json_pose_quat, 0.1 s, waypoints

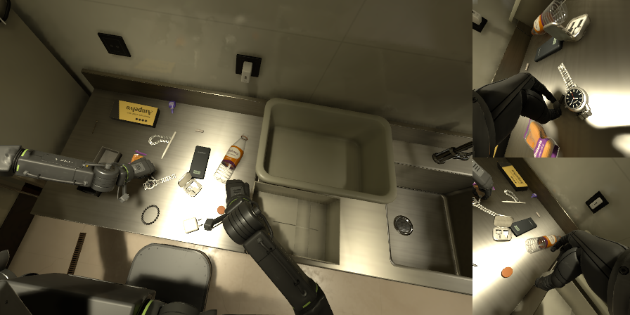R 399 -274 991, -1 0 -100, 97 25 0, 40, tips 13 3 104, 13 75 105, 5 37 62, -9 33 56, -18 32 50. L 472 57 818, 14 13 -98, -68 73 0, 5, tips 13 -25 104, 14 -50 106, 5 -37 58, -8 -35 51, -18 -34 46. Base. Camera 249 -282 1666, 38 2 -92, 16 -99 5
{"right": {"position": [0.399, -0.274, 0.991], "rotation": [0.003, -0.612, -0.791, 0.001], "gripper": 0.040, "thumb": [0.013, 0.003, 0.104], "index": [0.013, 0.075, 0.105], "middle": [0.005, 0.037, 0.062], "ring": [-0.009, 0.033, 0.056], "little": [-0.018, 0.032, 0.050]}, "left": {"position": [0.472, 0.057, 0.818], "rotation": [0.088, -0.365, 0.926, 0.035], "gripper": 0.005, "thumb": [0.013, -0.025, 0.104], "index": [0.014, -0.050, 0.106], "middle": [0.005, -0.037, 0.058], "ring": [-0.008, -0.035, 0.051], "little": [-0.018, -0.034, 0.046]}, "base": [0.000, 0.000, 0.000]}

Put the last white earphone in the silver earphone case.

{"right": {"position": [0.399, -0.273, 0.991], "rotation": [0.000, -0.610, -0.793, 0.001], "thumb": [0.013, 0.003, 0.105], "index": [0.012, 0.075, 0.105]}, "left": {"position": [0.473, 0.055, 0.847], "rotation": [0.088, -0.364, 0.927, 0.033], "gripper": 0.000, "thumb": [0.013, -0.029, 0.104], "index": [0.014, -0.044, 0.105], "middle": [0.005, -0.036, 0.058], "ring": [-0.008, -0.034, 0.051], "little": [-0.018, -0.033, 0.047]}, "base": [-0.001, 0.000, 0.000]}
